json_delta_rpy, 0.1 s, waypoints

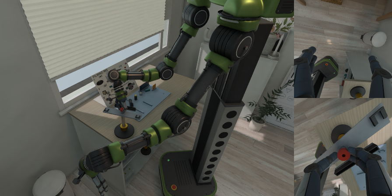R 544 -53 1022, -1 -2 -100, 54 -84 1, 23, tips 0 -20 145, 12 19 146, -12 20 147. L 670 437 1020, 9 3 -99, 79 -61 6, 126, tips 0 75 145, 12 -74 147, -12 -74 147. Base. Camera 464 862 1803, -7 -79 -60, -100 9 1

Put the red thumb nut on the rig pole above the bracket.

{"right": {"position": {"x": 2.0, "y": -0.2, "z": -2.0}, "rotation": {"roll": -0.8, "pitch": -0.9, "yaw": -39.0}, "grip": 0.19, "index": {"index_x": 0.0, "index_y": 1.0, "index_z": 0.0}}, "left": {"position": {"x": 1.1, "y": -0.5, "z": -0.2}}, "base": {"forward": 0.2, "left": -0.1, "turn_left": 0.0}}
